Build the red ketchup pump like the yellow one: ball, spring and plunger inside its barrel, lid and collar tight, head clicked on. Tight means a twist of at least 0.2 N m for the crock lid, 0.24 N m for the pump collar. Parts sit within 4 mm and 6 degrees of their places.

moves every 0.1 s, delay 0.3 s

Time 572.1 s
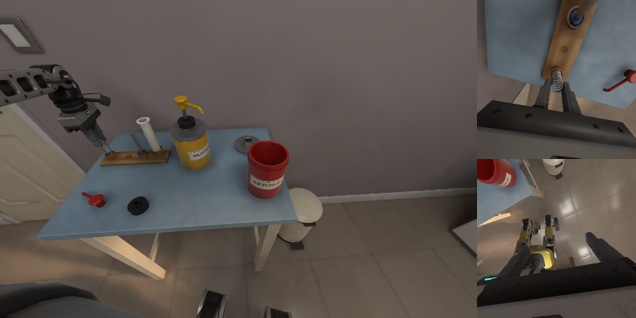C544 R565521264500600500599500486110e622498233 L378591364500600500515500401022e393525294

L508454500
L517451501
L526452502
L534456503
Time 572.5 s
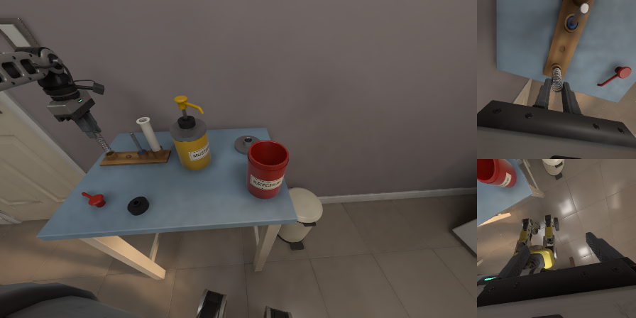C544 R565521264500600500599500486110e622498233 L379579364500600500515500401022e393522293

L539461503
L544466503
L548470503
L551476503
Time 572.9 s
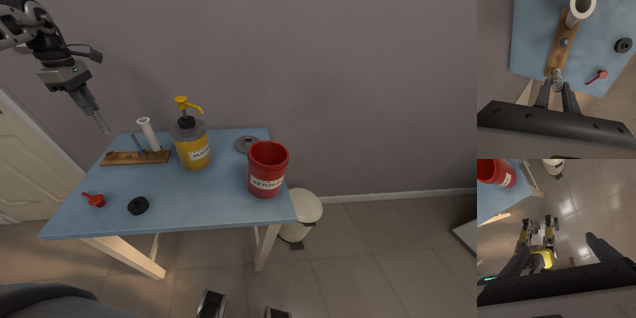C544 R565521264500600500599500486110e622498234 L391559364500600500515500401022e395514293

L550482504e518485509
L542494503
L531503502
L517506501
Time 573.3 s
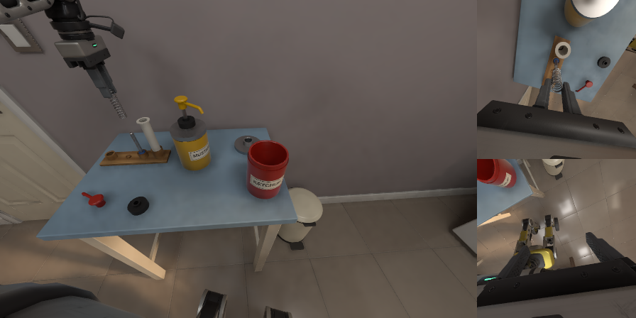C544 R565521264500600500599500486110e622498234 L412547366500600500515500401022e400508296

L506504501
hold
hold
hold
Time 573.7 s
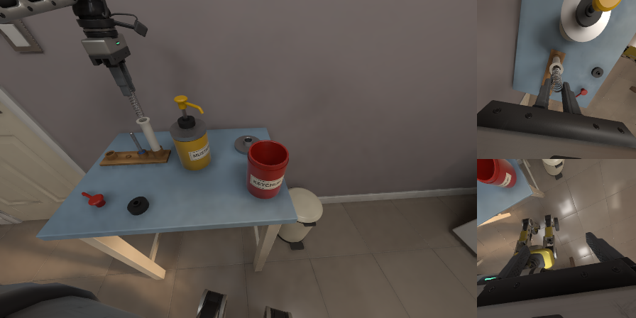C544 R565521264500600500599500486110e622498233 L423547366500600500515500401022e404505298

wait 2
L499505500
L499510500
L499513499
L499513500
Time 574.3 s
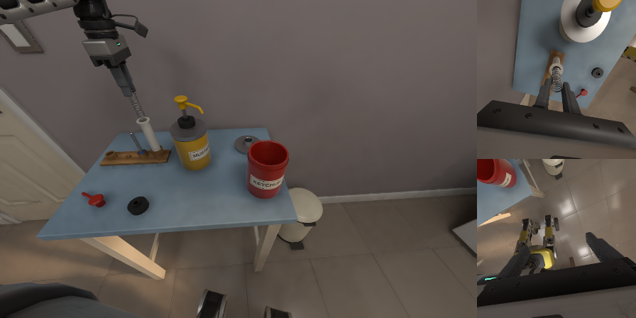C544 R565521264500600500599500486110e622498233 L423547367500600500515500401022e404506298

L500517500
L500522500
L500526500
L500525500
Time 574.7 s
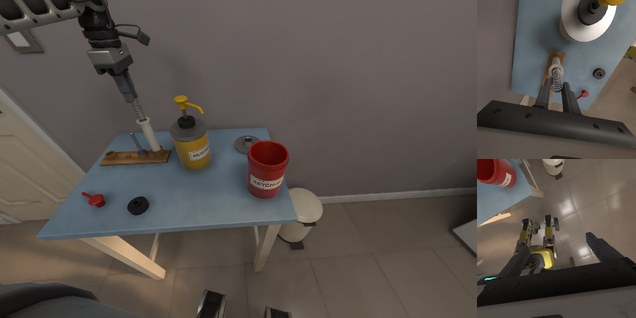C544 R565521264500600500599500486110e622498234 L423552367500600500515500401022e403508298

L500524500
L500520500
L500512500
hold
